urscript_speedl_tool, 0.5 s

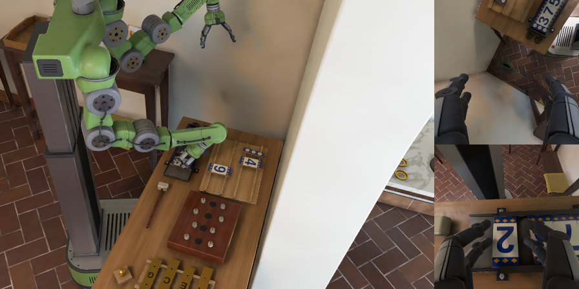R -48 1359 1248, -56 81 16, 29 1 96, 52, tips 18 -34 146, 18 34 147, -18 39 147, -18 -34 147. L 88 1048 1716, 21 97 -15, -96 18 -20, 126, tips 18 74 147, 18 -74 147, -18 -74 147, -18 74 147. Base. Camera 2209, 6 71 70, 100 -8 0

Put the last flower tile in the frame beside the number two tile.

speedl(in_tool([0.044, -0.001, -0.061, 0.00, 0.00, 0.00]), a=5) # right
rq_move(150) # right
set_thumb([0.000, 0.000, 0.000]) # right
set_index([0.000, 0.000, 0.000]) # right
set_middle([0.000, 0.000, 0.000]) # right
set_ring([0.000, 0.000, 0.000]) # right
speedl(in_tool([0.000, 0.000, 0.000, 0.00, 0.00, 0.00]), a=5) # left
rq_move(0) # left
set_thumb([0.000, 0.000, 0.000]) # left
set_index([0.000, 0.000, 0.000]) # left
set_middle([0.000, 0.000, 0.000]) # left
set_ring([0.000, 0.000, 0.000]) # left
set_base([0.000, 0.000, 0.000])
